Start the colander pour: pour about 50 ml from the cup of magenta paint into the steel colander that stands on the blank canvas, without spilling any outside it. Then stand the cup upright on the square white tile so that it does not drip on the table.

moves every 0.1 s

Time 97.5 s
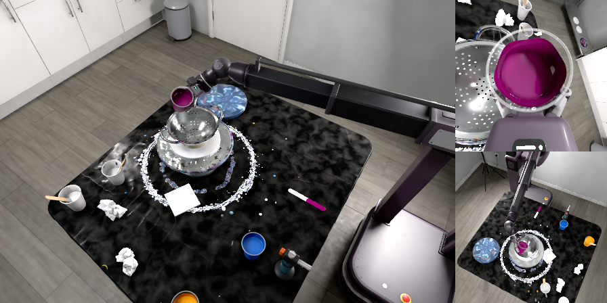C551 R455686458423555468439454565060e517659464

R500499499516489506500
R500499500514490505500
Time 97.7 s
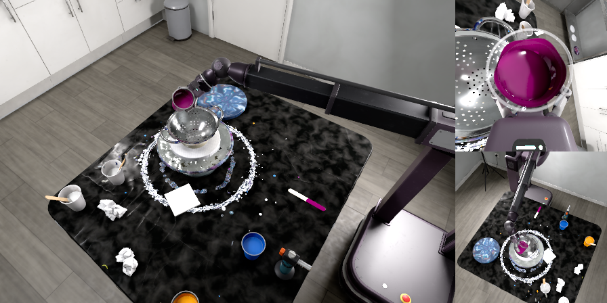C551 R455686458423556468436441550060e517658464

R500500500512491505500
R500500500510493504500
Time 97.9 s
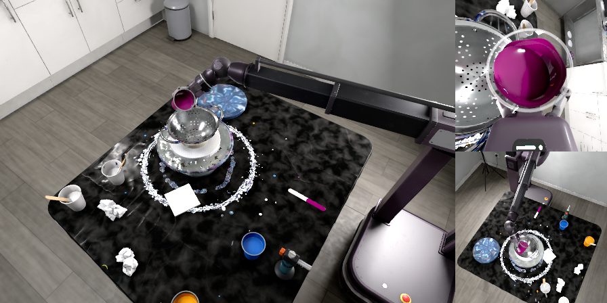C551 R455686458423556468436434540060e517658464

R500500500508494503500
R500499499507495503500
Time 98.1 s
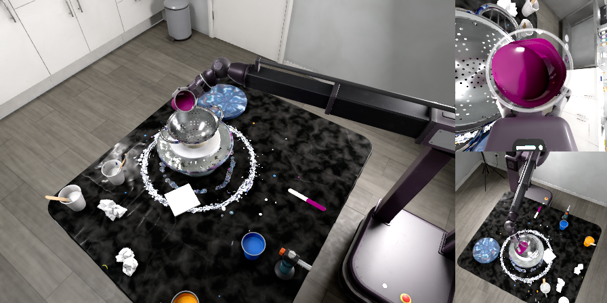C551 R455686458423556468436430532060e517658464

R500499500506496502500
R501499500504496502500
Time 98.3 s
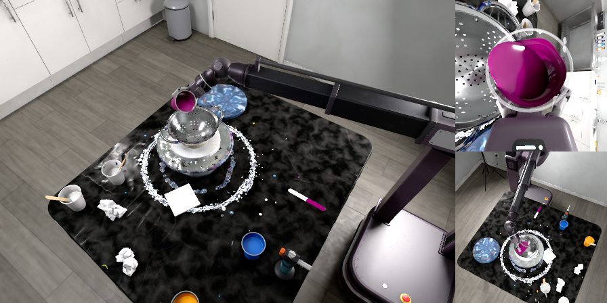C551 R455686458423556468436428527060e517658464

R500499500504497502500
R500500500504497502500
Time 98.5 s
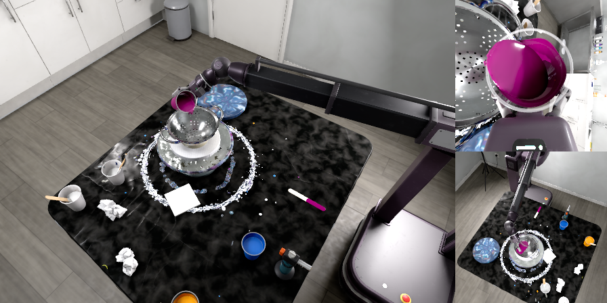C551 R455685458423556468437426523060e517658464

R500500499504497502500
R500500500503497502500
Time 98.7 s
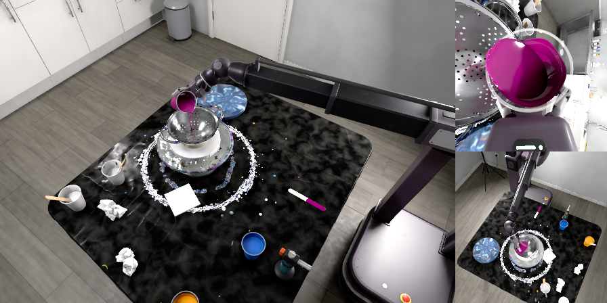C551 R455685458424556468437425519060e517658464

R500500500503498501500
R501500500503498501500
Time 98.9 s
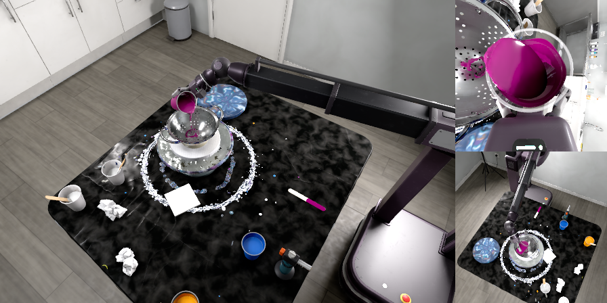C551 R455686458424556468437424517060e517658464

R501499499504497502500
R500500500503497502500
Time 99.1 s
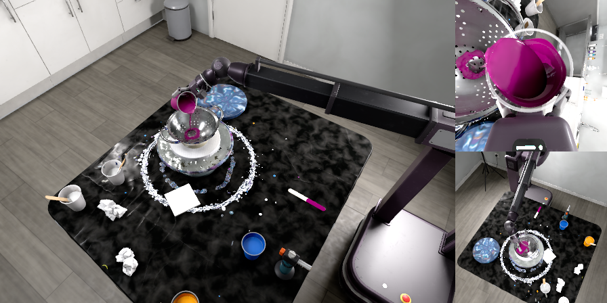C551 R455685458424556468438423513060e517658464

R500500500503498501500
R500500500503499501500
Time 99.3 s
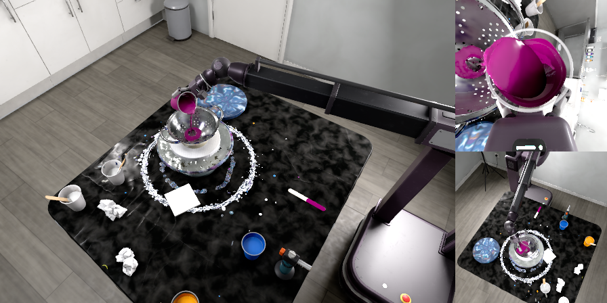C551 R455686458424556468439422510060e517658464

R500499499502498501500
R500500500501498501500
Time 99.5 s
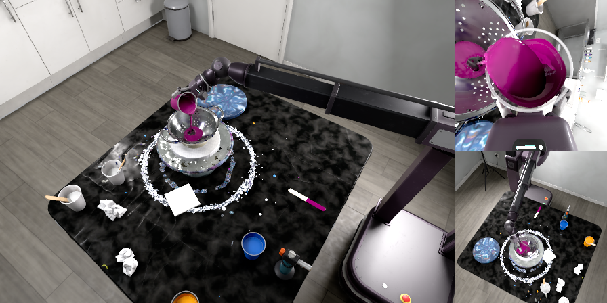C551 R455685457424556468439421508060e517658464

R500500501501499501500
hold
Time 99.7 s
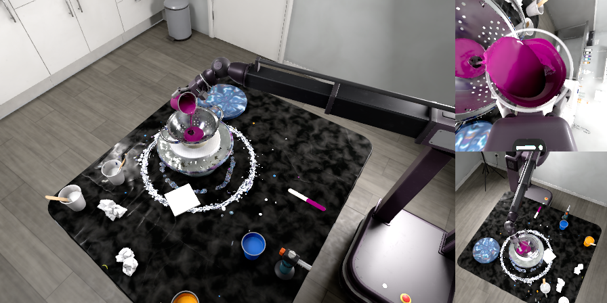C551 R455686458423555467440421507060e517658464

R501499499501500500500
hold
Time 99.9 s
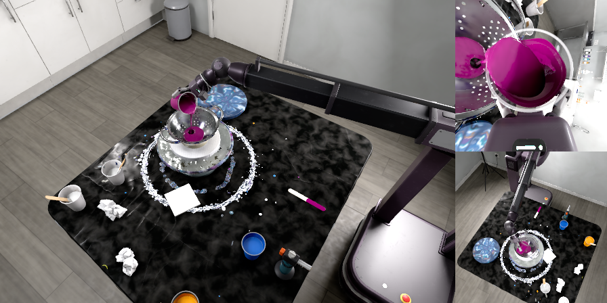C551 R455686458423555468440420507060e517658464

R500500500
hold
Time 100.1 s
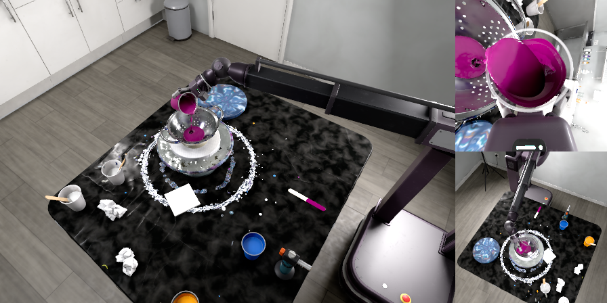C551 R455686458423556468440420506060e517658464

hold
hold
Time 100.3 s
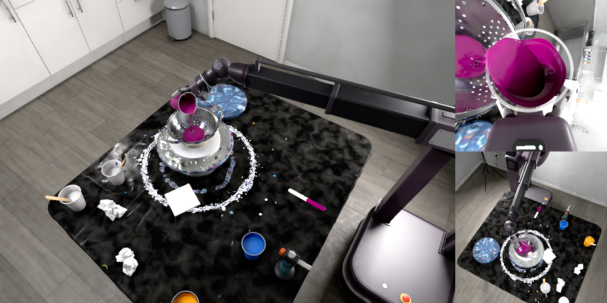C551 R455686458423556468440421506060e517658464

hold
hold
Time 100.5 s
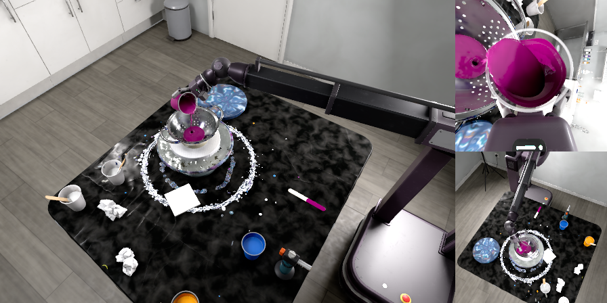C551 R455686458423556468440421506060e517658464

hold
R500499500498501499500
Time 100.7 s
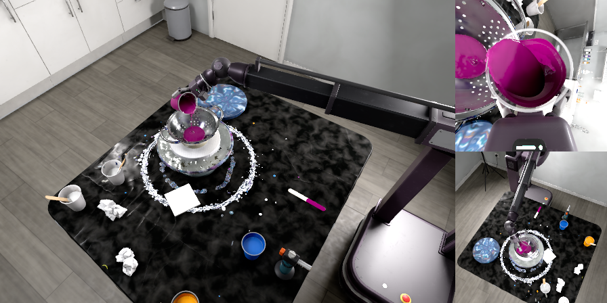C551 R455686458423556468440421506060e517658464

R500499500497502499500
R500499500494505497500
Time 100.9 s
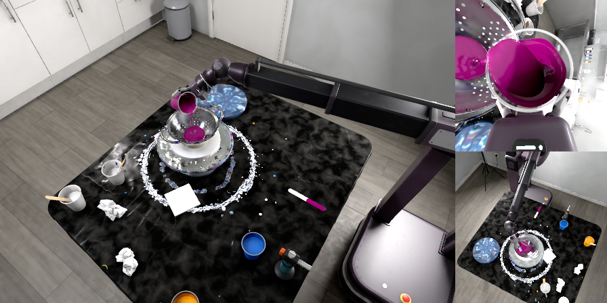C551 R455686458423555468439421509060e517658464

R500500499491507496500
R500500499487509495500
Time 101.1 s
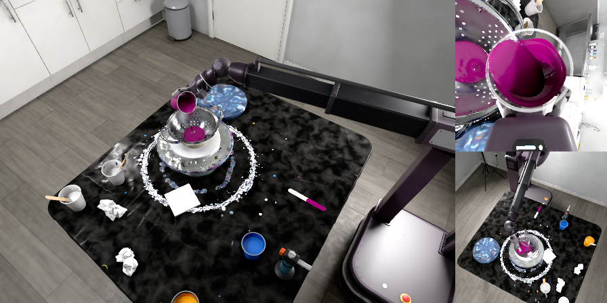C551 R455686458423556468437424517060e517658464

R500500500485511494500
R500499500483513493500
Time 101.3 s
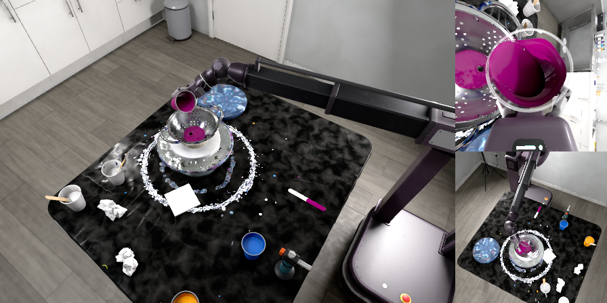C551 R455686458423556468436430531060e517658464

R500499500480514492500
R500499500477516490500
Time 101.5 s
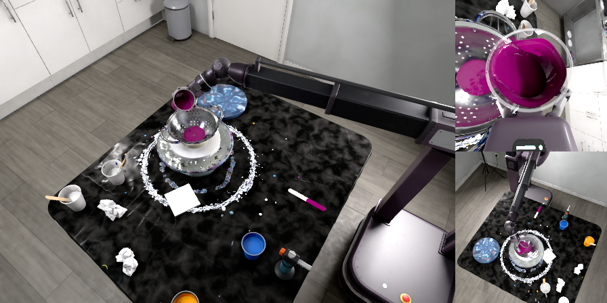C551 R455686458423555468436439547060e517658464

R500500500474519489500
R501500500473520489500
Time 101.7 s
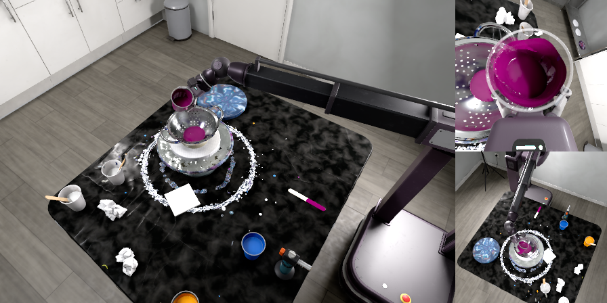C551 R455686458424556468439455566060e516658464

R501500499473520489500
R500499500476517490500
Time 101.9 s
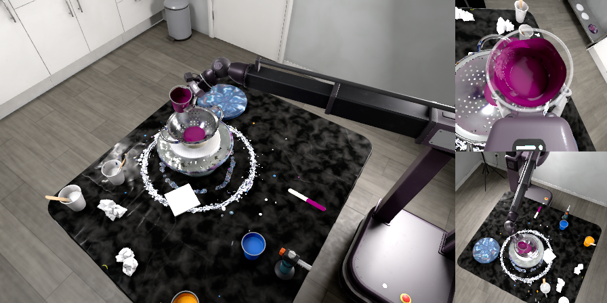C551 R455686458423556468447475581060e517658464

R500499500481514492500
R500499500486510494500
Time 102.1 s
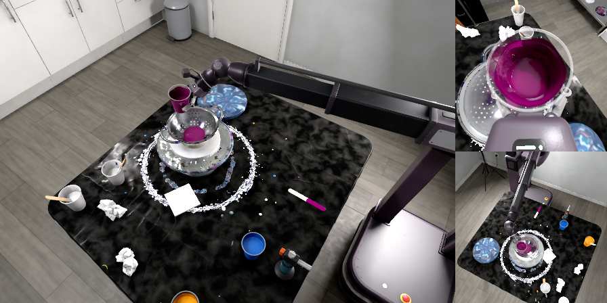C551 R455686458423556467455491589060e517658464

R500499500491507496500
hold
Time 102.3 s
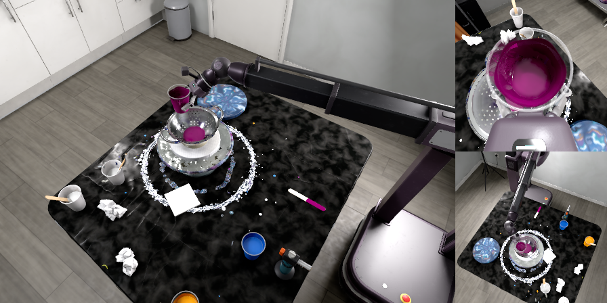C551 R455686458423555467460499592060e517658464

R500500500499501499500
hold
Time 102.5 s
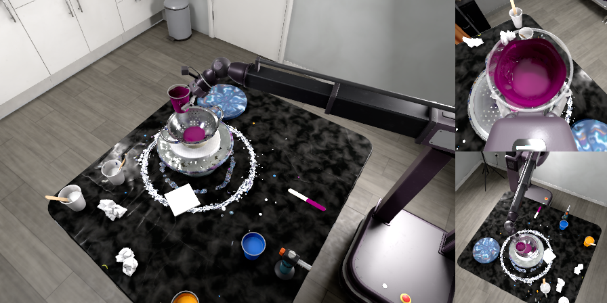C551 R455686458423556468461500592060e517658464

hold
hold
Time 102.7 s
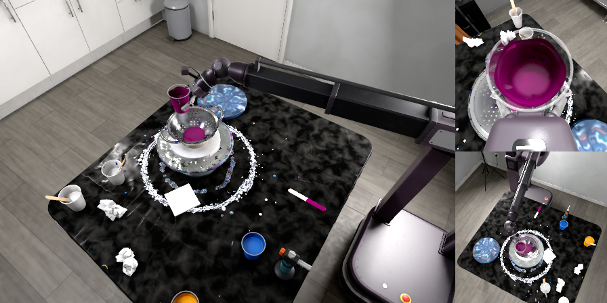C551 R455686458424556468461500592060e517658464

hold
hold
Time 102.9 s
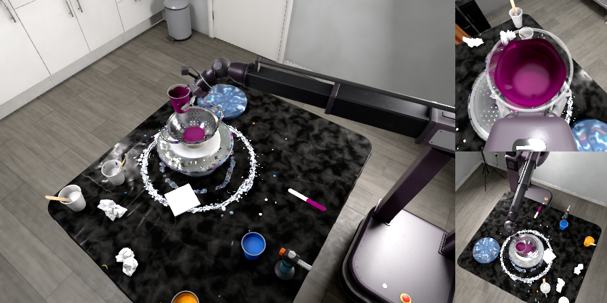C551 R455686458424556468461500592060e517658464

hold
hold
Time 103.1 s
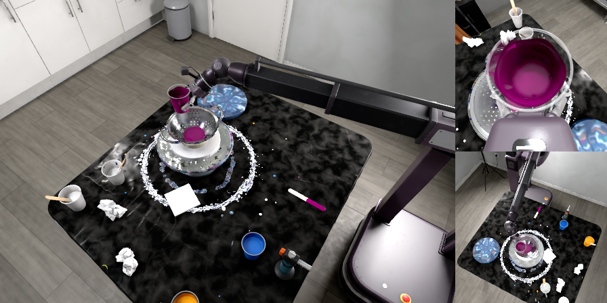C551 R455686458424556468461500592060e517658464

hold
hold
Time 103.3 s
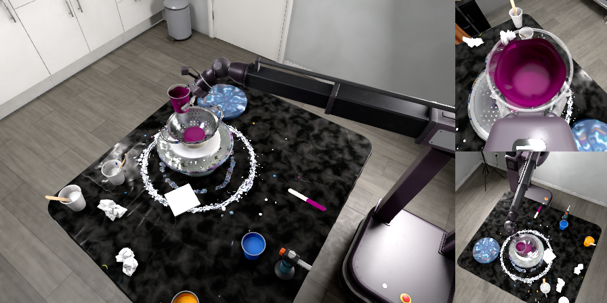C551 R455686458424556468461500592060e517658464

hold
hold
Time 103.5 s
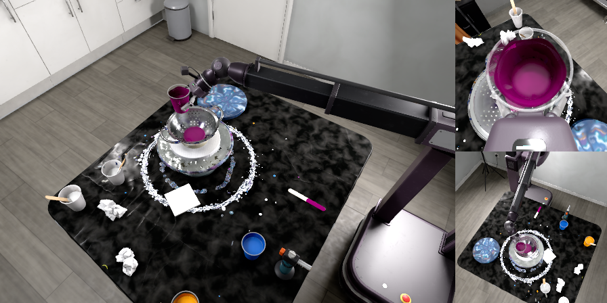C551 R455686458424556468461500592060e517658464

hold
hold
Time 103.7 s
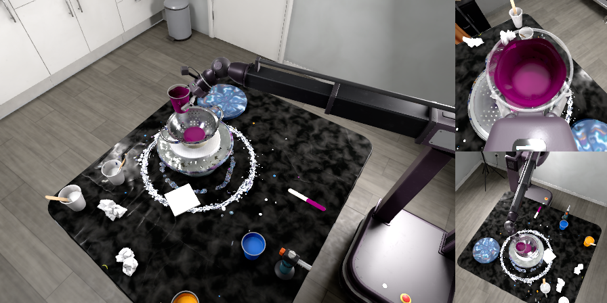C551 R455686458424556468461500592060e517658464

hold
hold
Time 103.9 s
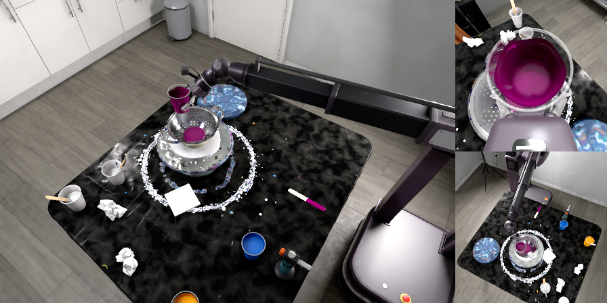C551 R455686458424556468461500592060e517658464

hold
hold
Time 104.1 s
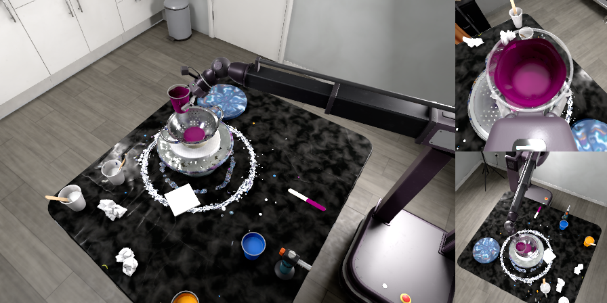C551 R455686458424556468461500592060e517658464

hold
hold
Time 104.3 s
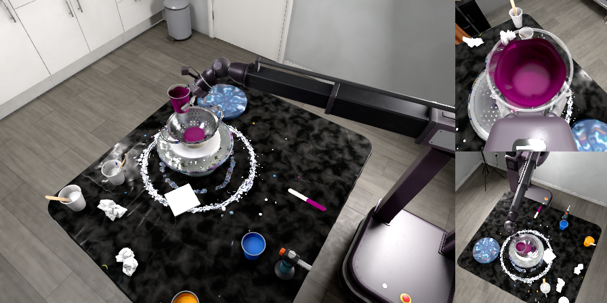C551 R455686458424556468461500592060e517658464

hold
hold
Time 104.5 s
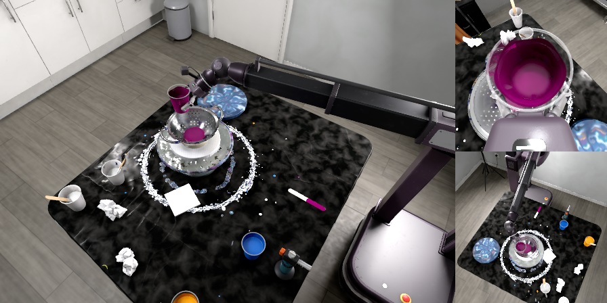C551 R455686458424556468461500592060e517658464

hold
R500499499
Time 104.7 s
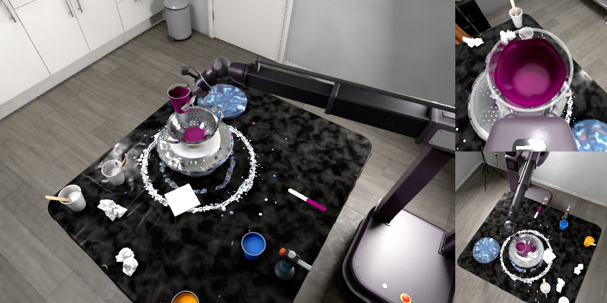C551 R455686458424556468461500592060e517658464

R499499494500501500500
R498499489500502500500
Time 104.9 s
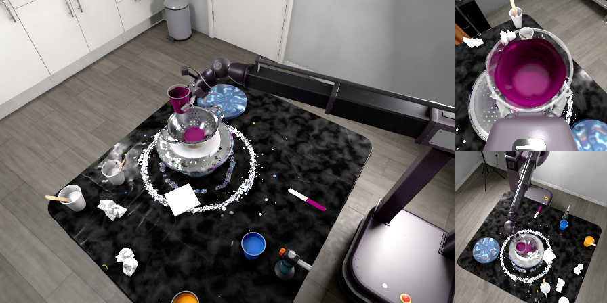C551 R455686457423556468462500592060e517658463

R496499482500502500500
R495500477500503500500
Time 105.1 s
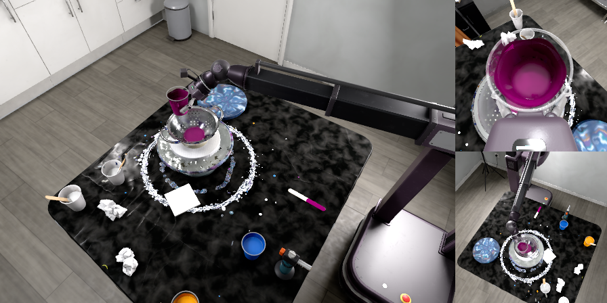C551 R454685453423555469463500593060e516658460

R494500470500504500500
R494500464500505500500
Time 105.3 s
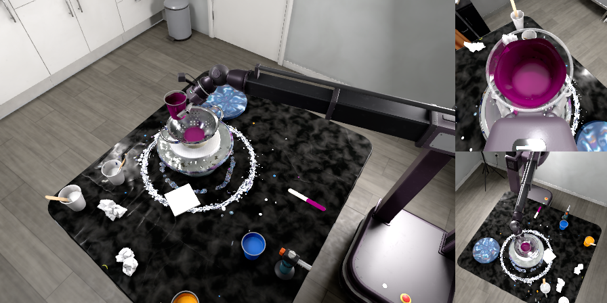C551 R453686449422556471465500594060e516658453

R493500457500506500500
R494500453500507500500
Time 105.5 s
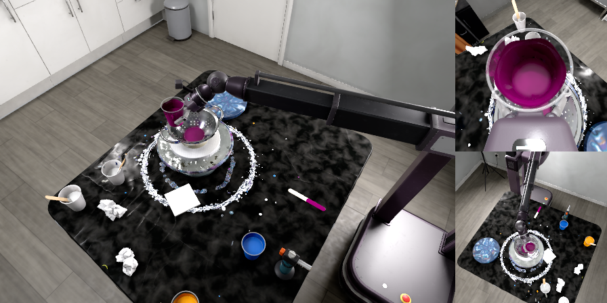C551 R452686438421556475470500595060e515658444

R496499451500508500500
R498499450500508500500
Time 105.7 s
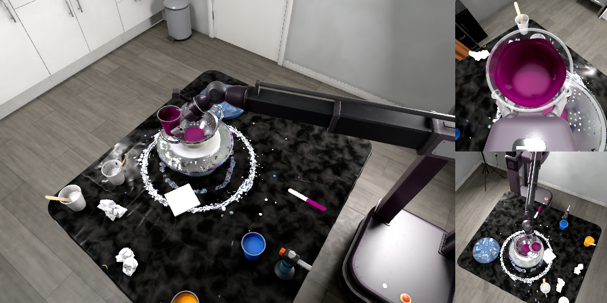C551 R451686428419556479475500597060e515658432

R500499450500507500500
R501500451500507500500
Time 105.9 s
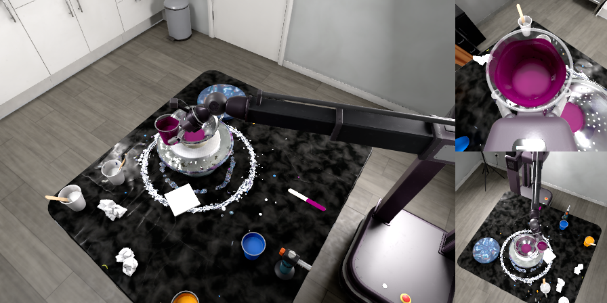C551 R451686417418556484481500598060e516658420

R503500455500507500500
R504500461500506500500
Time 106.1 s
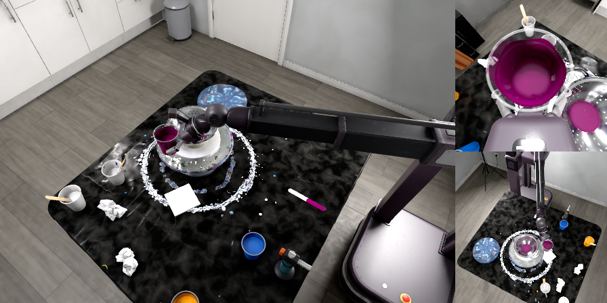C551 R451686407418556488486500599060e517658409

R504499468500505500500
R504499474500504500500
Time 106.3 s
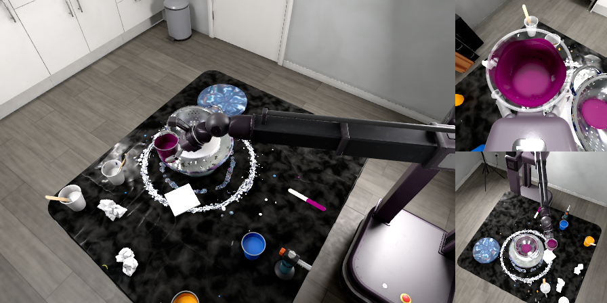C551 R452686399417555491490500599060e518658401

R503500481500503500500
R503500486
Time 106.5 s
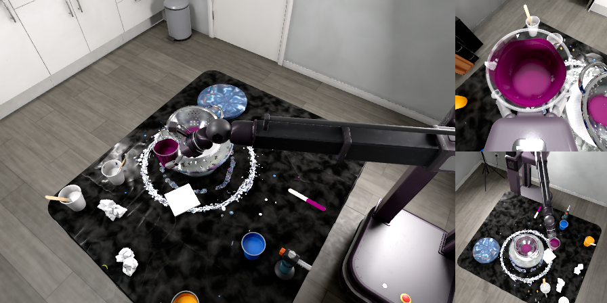C551 R453686395417555493492500600060e519658397

R502500493500501500500
hold
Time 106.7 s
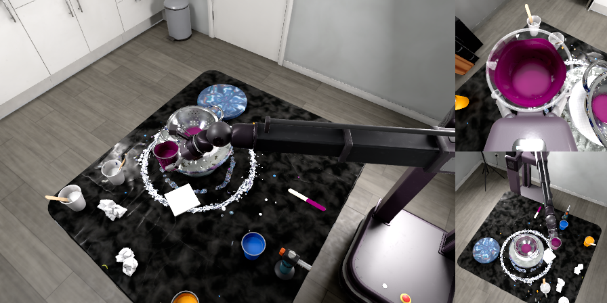C551 R454686393417556494493500600060e520658395

hold
hold
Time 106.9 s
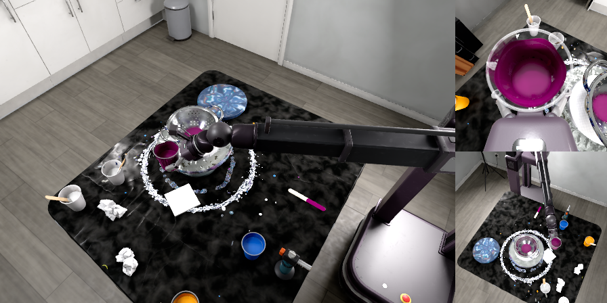C551 R454686393417556494493501600060e520658395

R500501500
R500504500
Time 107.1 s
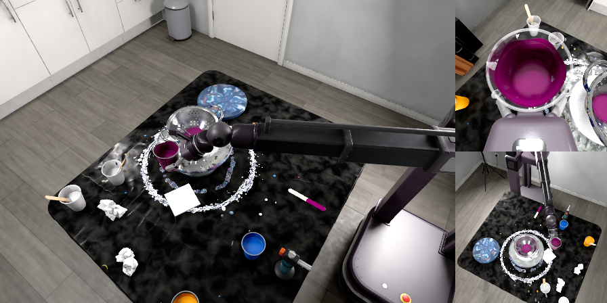C551 R454686393417556494493500600060e520659395

R500508500e500509500
R500513500e500513500
